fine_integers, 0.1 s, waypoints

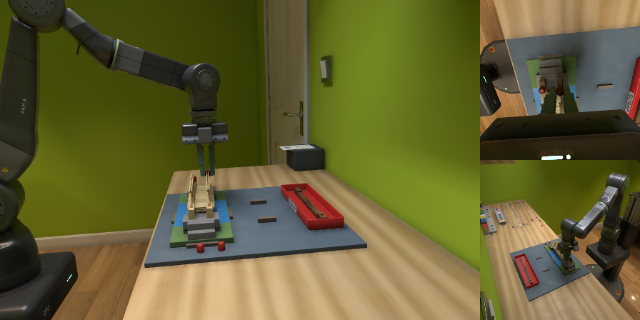R 531 89 945, 0 0 -100, 100 0 0, 13. Base. Camera 529 -765 1148, 10 97 -21, 99 -11 -4
53090,8931,94509,-22246,-22173,-21,1320,0,0,0

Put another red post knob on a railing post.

53183,8905,93814,-22301,-22095,-28,0,14,-51,-11
